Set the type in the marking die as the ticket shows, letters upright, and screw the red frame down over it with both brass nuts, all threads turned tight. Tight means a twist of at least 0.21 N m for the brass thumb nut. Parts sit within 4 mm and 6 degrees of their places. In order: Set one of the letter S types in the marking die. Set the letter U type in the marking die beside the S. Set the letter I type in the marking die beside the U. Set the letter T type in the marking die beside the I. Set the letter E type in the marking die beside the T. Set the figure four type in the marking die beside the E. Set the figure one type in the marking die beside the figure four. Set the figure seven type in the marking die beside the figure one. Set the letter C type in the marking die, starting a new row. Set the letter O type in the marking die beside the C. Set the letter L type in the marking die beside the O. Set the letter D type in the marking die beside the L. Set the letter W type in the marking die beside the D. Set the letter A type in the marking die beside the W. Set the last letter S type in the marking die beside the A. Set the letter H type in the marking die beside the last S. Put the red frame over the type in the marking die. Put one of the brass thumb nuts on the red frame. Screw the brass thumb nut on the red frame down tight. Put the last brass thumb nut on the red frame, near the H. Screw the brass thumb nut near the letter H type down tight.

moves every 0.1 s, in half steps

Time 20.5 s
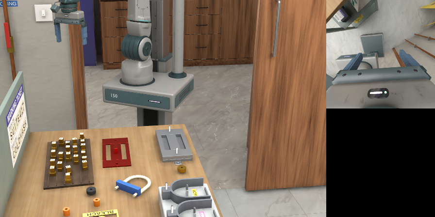C522 R404615708500600500407500536110e471536761

hold
E507502
E527506
E555513
E588520
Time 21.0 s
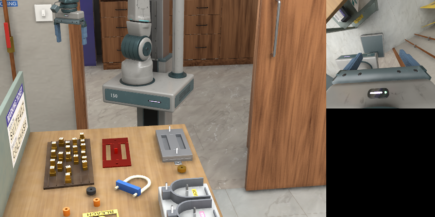C522 R404615708500600500407500536110e471536761

E618527
E642532
E659536
E667538
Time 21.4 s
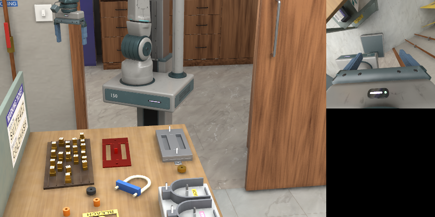C522 R404615708500600500407500536110e471536761

E666538
E656536
E637532
E611526
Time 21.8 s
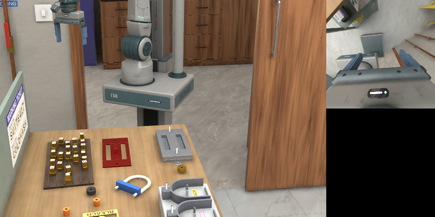C522 R404615708500600500407500536110e471536761

E579518
hold
hold
hold
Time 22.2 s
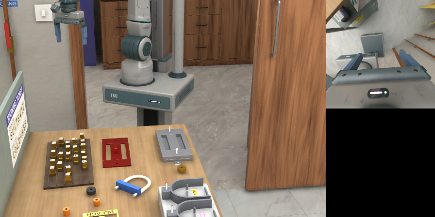C522 R404615708500600500407500536110e471536761

hold
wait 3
E498500
E484500
E460499
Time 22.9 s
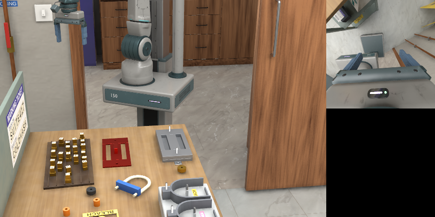C522 R404615708500600500407500536110e471536761

E430498
E399497
E372496
E350496
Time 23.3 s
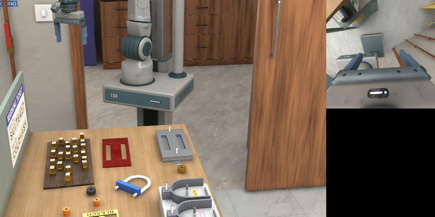C522 R404615708500600500407500536110e471536761

E335495
E328495
E328495
E335496
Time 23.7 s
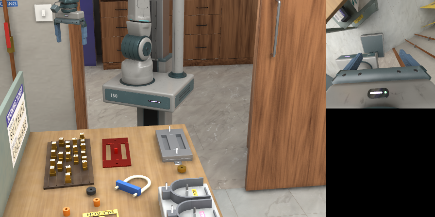C522 R404615708500600500407500536110e471536761

E350496
E372496
E400497
E432498
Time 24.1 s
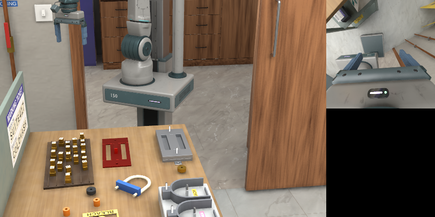C522 R404615708500600500407500536110e471536761

hold
hold
hold
hold
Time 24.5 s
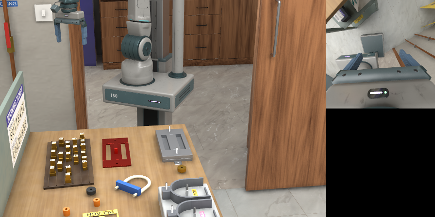C522 R404615708500600500407500536110e471536761

hold
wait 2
B500500501
B500500505
B501500512
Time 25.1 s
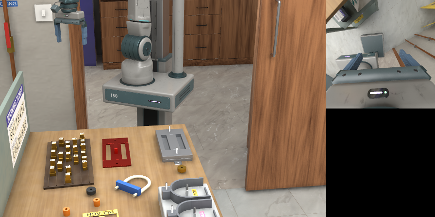C522 R404615707500600500406500535110e471536761

B501500521
B502500529
B502500535
B502500541
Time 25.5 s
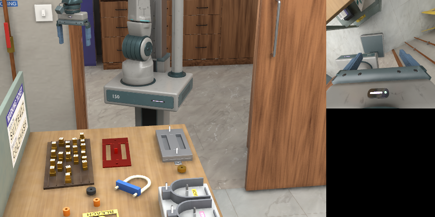C522 R409615701500600500404500527110e471536760

R501500497 B502500547
B503500553
B503500558
B503500563
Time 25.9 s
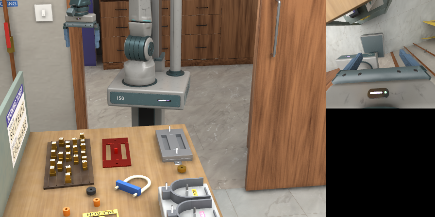C522 R418615692500600500401500514110e471536759

B504500569
B504500574
B504500578
B504500581
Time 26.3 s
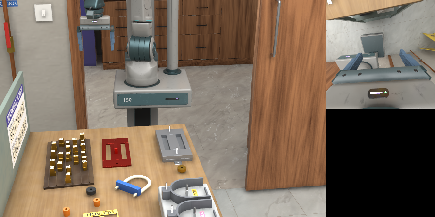C522 R436615679500600500400500491110e472536757

B505500584
B505500587
B505500590
B505500591
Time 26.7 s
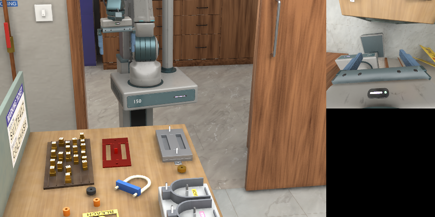C522 R457615671500600500406500467110e474536755

B505500591
B505500591
B505500591
B505500591
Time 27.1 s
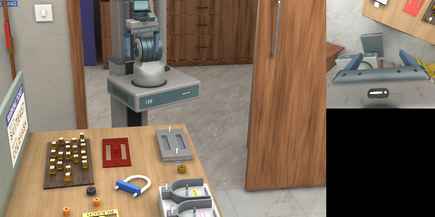C522 R478615668500600500415500447110e476536754

B505500589
B505500587
B505500583
B504500580
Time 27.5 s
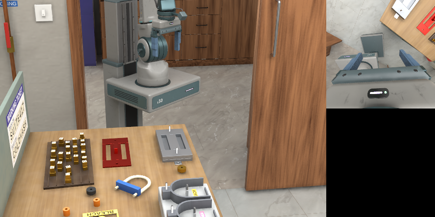C522 R501615670500600500431500428110e478536753

B504500576
B504500572
B504500567
B504500562
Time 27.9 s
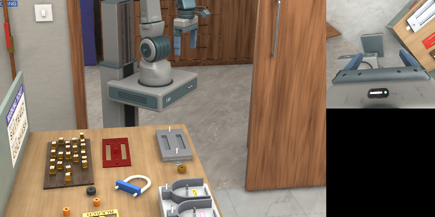C522 R522615677500600500449500414110e480536752

B503500557
B503500550
B503500544
B503500536
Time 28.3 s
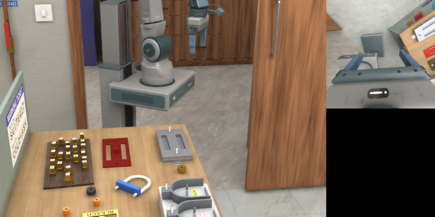C522 R533615684500600500462500408110e481536752

B502500530
B501500523
R497500499 B501500516
B500500509
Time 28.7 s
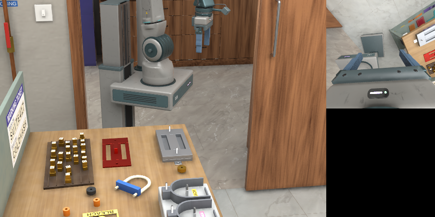C522 R538615687500600500467500405110e482536752

B503500503
B511500500
B525500499
B538500500
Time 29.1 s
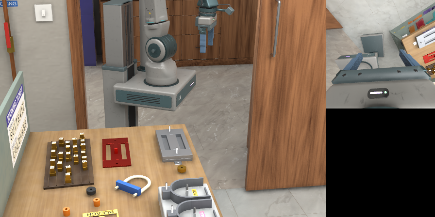C522 R543615685501600500467500405110e486536751

B550500501
B559500502
B564500502
B566500502
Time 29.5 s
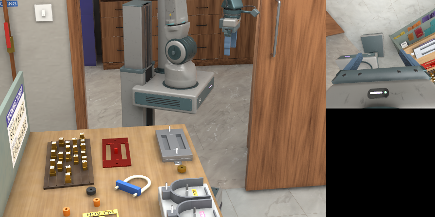C522 R566615677500600500468500405110e507536743

B565500501
B561500501
B554500500
B543500500
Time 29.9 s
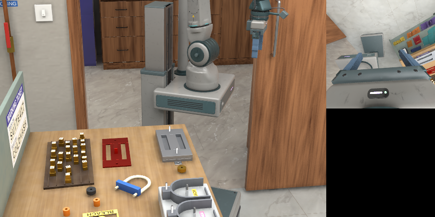C522 R590615669500600500468500405110e531536735

B531500500
B517500500
B507500499
B506500493
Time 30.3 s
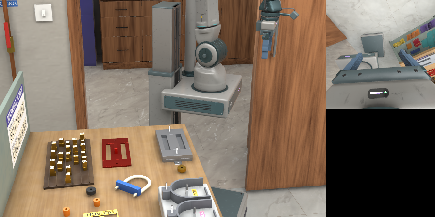C522 R596615667500600500468500405110e540536732

B512500485
B521500476
B529500470
R499500498 B537499464
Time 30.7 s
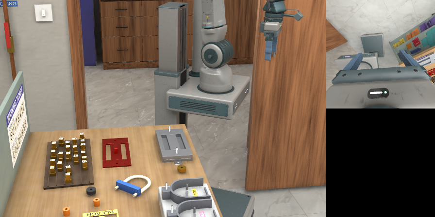C522 R599615660500600500462500408110e547536729

B543499457
B549498451
B554498447
B559497441
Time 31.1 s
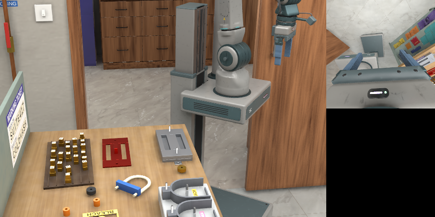C522 R607615644500600500449500414110e564536720

B564497437
B568496432
B571495430
B573495427
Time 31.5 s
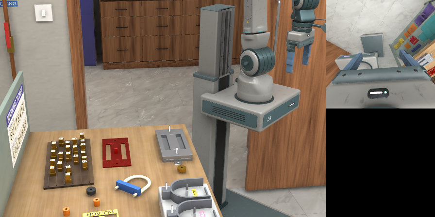C522 R614615619500600500433500426110e585536704

R499500499 B575495427
B576495427
B576494425
B576494426
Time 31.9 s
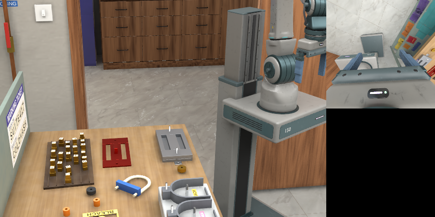C522 R615615592500600500419500442110e606536680

B575495428
B573495431
B570495432
B566495434
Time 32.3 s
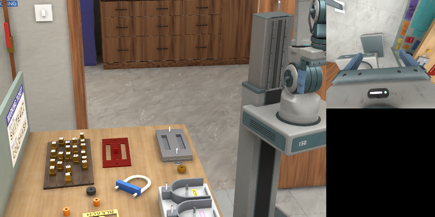C522 R612615569500600500410500457110e621536654

B562496441
B558496446
B553497451
R500500500 B546497455
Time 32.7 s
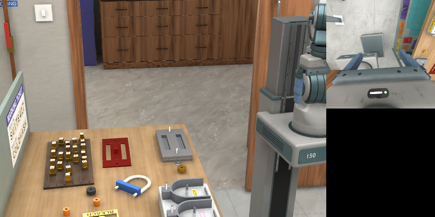C522 R605615546500600500403500475110e628536631

B540498462
B533498468
B527499476
B519499483
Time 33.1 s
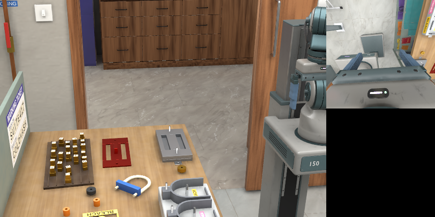C522 R600615536500600500401500483110e631536617

R502500502 B512499491
B504499495
B501499494
B500499488
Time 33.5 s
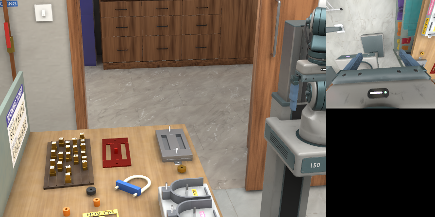C522 R600615534500600500401500485110e631536614

B502499479
R498500498 B503499472
B504499466
B504499461
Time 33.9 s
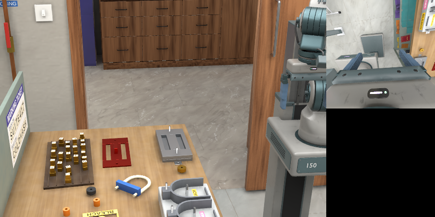C522 R593615536500600500400500493110e631536613

B504499455
B505499449
B506499443
B506499438
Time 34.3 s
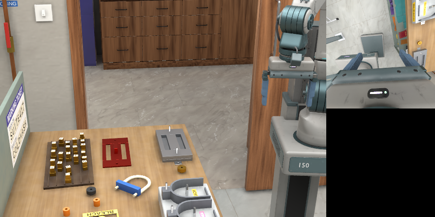C522 R581615540500600500400500508110e630536611

R498500500 B506499434
B507498429
B508498424
R500500500 B508498421
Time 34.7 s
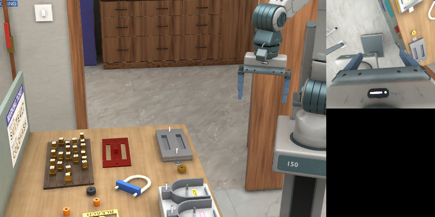C522 R566615550500600500404500529110e629536608

B508498420
B508498417
B508498414
B508498412
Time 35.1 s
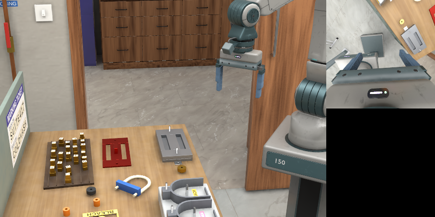C522 R551615564500600500414500551110e627536605

B508498411
B508498412
B508498412
B508498413
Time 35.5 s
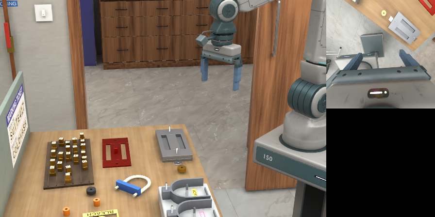C522 R540615582500600500430500571110e624536603

B508498414
B508498417
B507498420
B507497423
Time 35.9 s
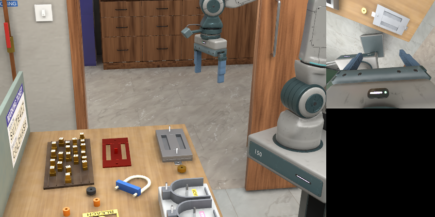C522 R534615601500600500449500586110e620536601

B506497426
B506497430
B505497436
B504497440
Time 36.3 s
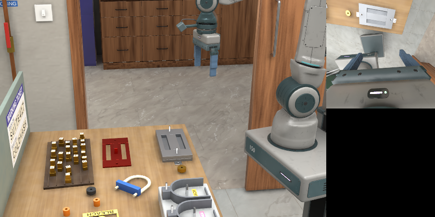C522 R533615617500600500466500594110e617536601

B504497445
B503497450
B503497457
B502497464
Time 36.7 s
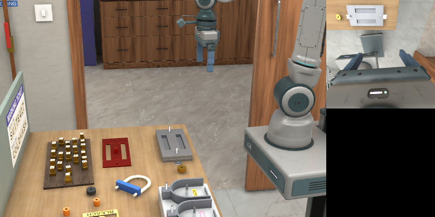C522 R534615628500600500479500598110e615536601

R500500498 B502497470
B501497477
B500497485
B500497492
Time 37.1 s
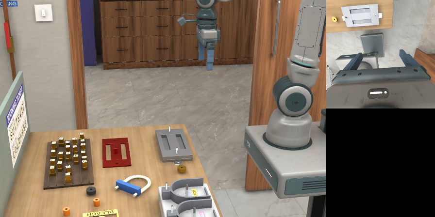C522 R534615633500600500485500599110e614536601

hold
hold
hold
B500500500
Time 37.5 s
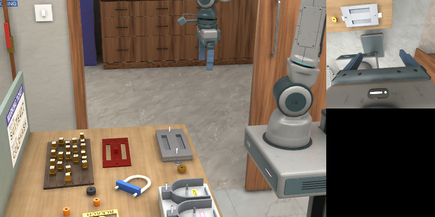C522 R535615633500600500485500599110e614536601

B506500500
B520500500
B537500502
B549501508
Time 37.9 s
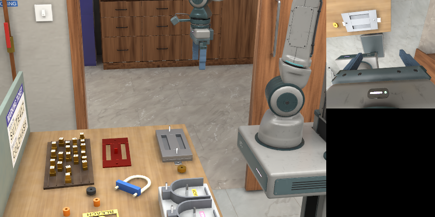C522 R526615633499600500487500599110e607536600

B551501511
B545501509
B531501507
hold
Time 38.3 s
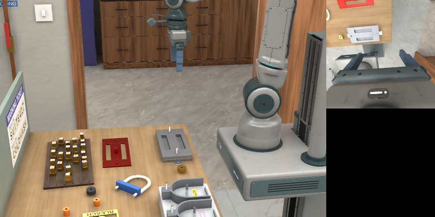C522 R508616630500600500485500599110e589536598

hold
hold
hold
hold
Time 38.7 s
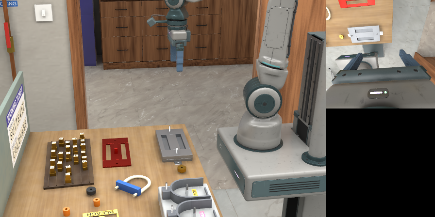C522 R509615629500600500485500599110e589536598

hold
hold
hold
hold
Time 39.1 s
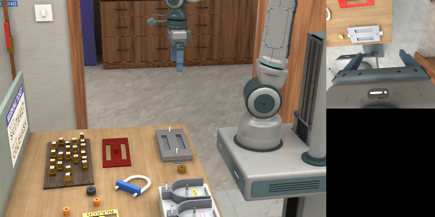C522 R509615630500600500485500599110e588536598

B500500500
R500504500
R500518500e500518500
R500536500e500536500
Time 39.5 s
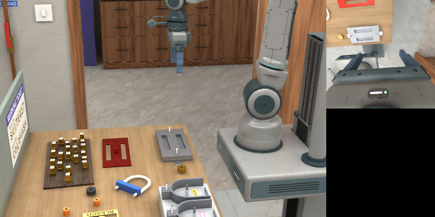C522 R509618630500600500485500599110e588537598

R500550500e500546500
R500554500e498544500
R500550500e498544500
R500546500e500544500
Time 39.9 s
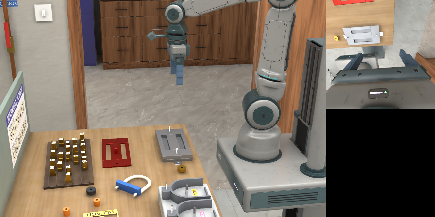C522 R509629630500600500485500599110e588547598

R500542500e502544500
R500540500e502544500
R500528500e504544500
R500514500e504528500
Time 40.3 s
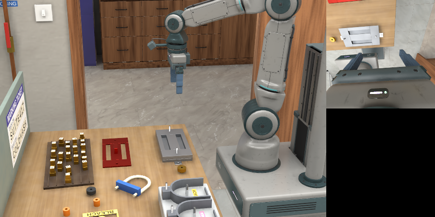C522 R509636630500600500485500599110e588556598

hold
hold
hold
hold
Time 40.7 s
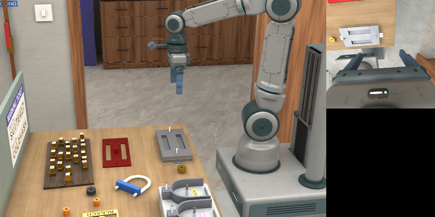C522 R509636630500600500485500599110e589557598

R480502490500500500460
R459502477500500500460
R435504463500500500460
R421504454500498500460
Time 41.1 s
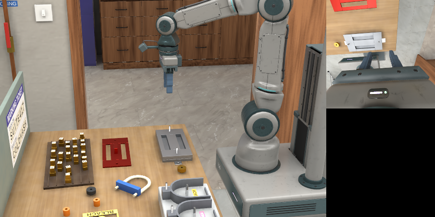C522 R502636625500600500485500599051e583556598

R411506448500498500471
R407506446
R407506446
R407506448
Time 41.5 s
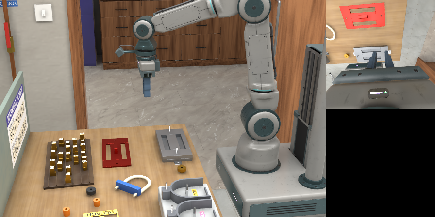C522 R481637613500600500484500599022e566557597

R407506446500498500500
R409506446
R409506446
R407506448500498502500
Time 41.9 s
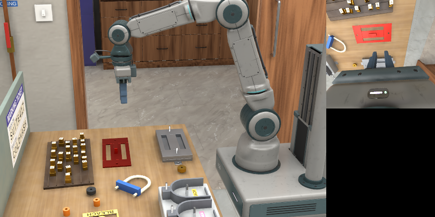C522 R462638602501600500483500599022e549561595

R407504448
R407506446
R407506448
R407506446500498500500
